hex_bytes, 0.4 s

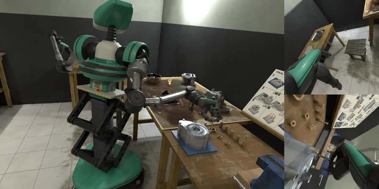R 371 432 729, -13 29 -95, 98 -7 -16, 0, tips 19 38 106, 19 52 108, 7 44 67, -10 41 60, -22 41 54. L -686 355 1649, 0 100 0, -50 0 -86, 96, tips 15 12 123, 21 -106 124, 4 -106 125, -13 -107 122, -28 -104 102. Base. Camera 581, 2 39 92, 100 -6 0

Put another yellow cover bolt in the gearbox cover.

8277DA7E1AD77547D5FFF800800800800800800800800800800800800800800800800800800800800800000800800800800800800800800800800800800800800800800800800
